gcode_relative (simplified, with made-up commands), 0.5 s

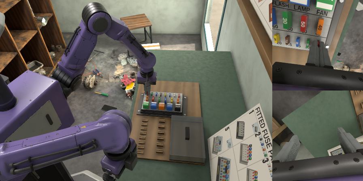R 489 1 293, 0 0 -100, 0 100 0, 94. L 295 535 70, -1 0 -100, -95 -32 1, 4. Base. Camera 701 -223 905, -39 61 -69, 88 47 -7

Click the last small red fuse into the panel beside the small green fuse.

T2 G91 G1 X0.0 Y0.0 Z-6.5 A0.0 B0.0 C0.0 S0.1
